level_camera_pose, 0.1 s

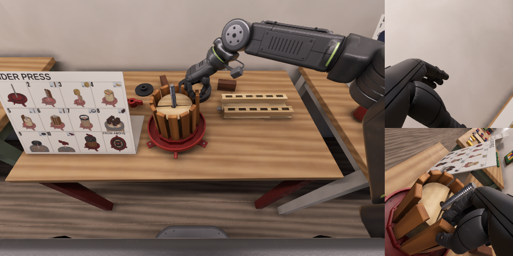R 14 372 396, -1 100 0, -100 -1 -1, 7, tips 13 27 104, 20 47 106, 6 48 105, -9 36 47, -19 35 42. L -404 163 324, 27 79 56, -34 62 -71, 81, tips 13 10 103, 18 -89 104, 3 -90 105, -11 -90 102, -24 -88 86. Base. Head 0 54. Camera 583, 0 81 58, 100 0 0
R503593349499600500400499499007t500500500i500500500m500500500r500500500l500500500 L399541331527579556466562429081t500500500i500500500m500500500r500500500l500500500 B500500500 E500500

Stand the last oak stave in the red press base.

R503593349499600500400499500000t503513495i497492497m499494497
